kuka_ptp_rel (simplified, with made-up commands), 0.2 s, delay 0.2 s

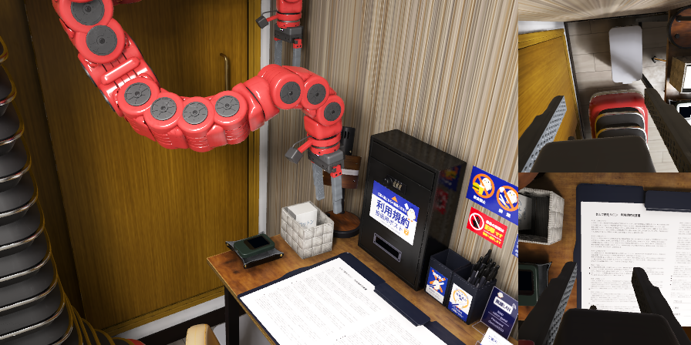R joints 3 8 29 22 57 -35 -2, 552 -372 228, 15 -1 -99, -3 -100 1, 56. L joints 11 31 -15 2 2 -34 19, 707 50 385, 0 0 -100, 0 -100 0, 80. Torso joints 846. Camera -81 -1145 810, 45 77 -46, 87 -50 1

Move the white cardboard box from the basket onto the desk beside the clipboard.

R: PTP_REL {A1 -5.13, A2 -0.98, A3 -1.55, A4 0.27, A5 -5.10, A6 1.44, A7 6.43}
